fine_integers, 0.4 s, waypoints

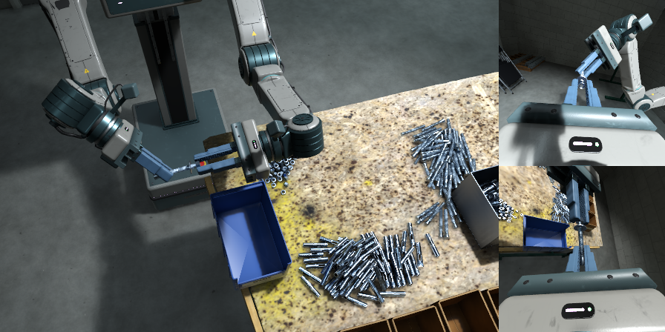R 787 -60 1278, 52 62 -59, 77 -4 64, 8. L 788 11 1282, 0 -100 -7, -99 -1 14, 15. Camera 1210 -16 1999, -48 14 -87, 27 96 0
78688,-6046,127825,17504,21611,14180,811,78830,1130,128179,13258,-11562,10699,1507

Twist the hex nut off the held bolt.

78677,-6094,127817,17521,21595,14151,0,78920,1087,128131,14927,-7900,7451,3005
